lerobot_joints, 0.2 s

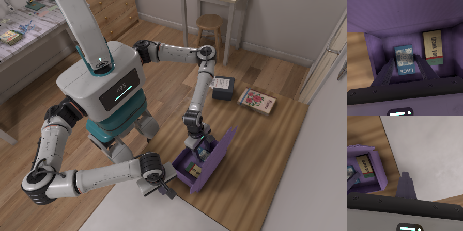R joints 108 37 -106 92 -75 85 -107, 496 -186 903, 0 0 -100, -35 -94 0, 0. L joints 93 24 -104 95 -100 74 -107, 509 76 801, 21 0 -98, -1 -100 0, 67. Torso joints 281. Base. Camera 739 -297 1728, -43 41 -81, 78 62 -10
{"right_j1.pos": 108.5, "right_j2.pos": 36.8, "right_j3.pos": -105.9, "right_j4.pos": 91.8, "right_j5.pos": -75.2, "right_j6.pos": 85.2, "right_j7.pos": -107.2, "right_grip.pos": 0, "left_j1.pos": 93.5, "left_j2.pos": 23.6, "left_j3.pos": -103.7, "left_j4.pos": 95.3, "left_j5.pos": -99.8, "left_j6.pos": 73.7, "left_j7.pos": -106.7, "left_grip.pos": 52, "t1.pos": 281.0, "forward.pos": 0.0, "left.pos": 0.0, "turn_left.pos": 0.0}

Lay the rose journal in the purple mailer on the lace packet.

{"right_j1.pos": 108.5, "right_j2.pos": 36.9, "right_j3.pos": -105.9, "right_j4.pos": 91.9, "right_j5.pos": -75.2, "right_j6.pos": 85.2, "right_j7.pos": -107.1, "right_grip.pos": 0, "left_j1.pos": 94.6, "left_j2.pos": 23.9, "left_j3.pos": -102.9, "left_j4.pos": 95.7, "left_j5.pos": -98.6, "left_j6.pos": 74.8, "left_j7.pos": -107.0, "left_grip.pos": 52, "t1.pos": 281.2, "forward.pos": -0.1, "left.pos": 0.0, "turn_left.pos": 0.0}
